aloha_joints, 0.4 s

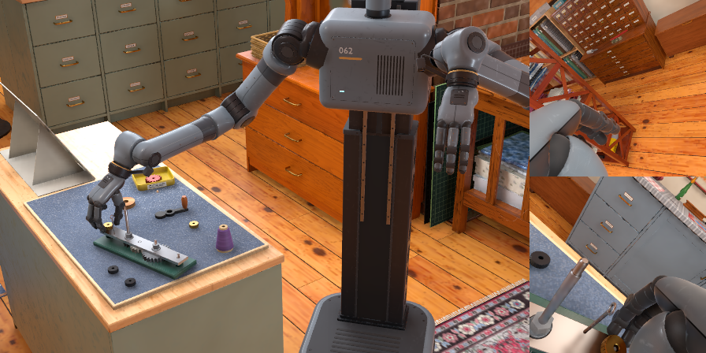R joints -13 36 25 88 31 -54 12, 411 -667 69, -1 0 -100, 82 -57 0, 28, tips 17 25 124, 26 69 125, 6 68 125, -13 40 61. L joints 43 65 -19 129 59 -98 53, 560 216 437, 0 1 -100, -100 1 0, 96, tips 17 13 122, 29 -106 123, 6 -107 125, -18 -107 121. Torso joints 720. Base. Camera 1976 254 1094, -85 -26 -45, -27 96 -3
[0.745, 1.127, -0.325, 2.249, 1.023, -1.706, 0.932, 1.00, 0.017, 0.013, 0.122, 0.029, -0.106, 0.123, 0.006, -0.107, 0.125, -0.018, -0.107, 0.121, -0.229, 0.622, 0.439, 1.529, 0.537, -0.942, 0.204, 0.29, 0.017, 0.025, 0.124, 0.026, 0.069, 0.125, 0.006, 0.068, 0.125, -0.013, 0.040, 0.061, 0.720, 0.000, 0.000, 0.000]

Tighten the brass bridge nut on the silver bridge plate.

[0.741, 1.129, -0.322, 2.251, 1.024, -1.706, 0.931, 1.00, 0.017, 0.013, 0.122, 0.029, -0.106, 0.123, 0.006, -0.107, 0.125, -0.018, -0.107, 0.121, -0.225, 0.856, 0.426, 1.335, 1.270, -0.986, -0.680, 0.06, 0.018, 0.039, 0.121, 0.024, 0.060, 0.123, 0.006, 0.063, 0.123, -0.013, 0.040, 0.062, 0.720, 0.000, 0.000, 0.000]
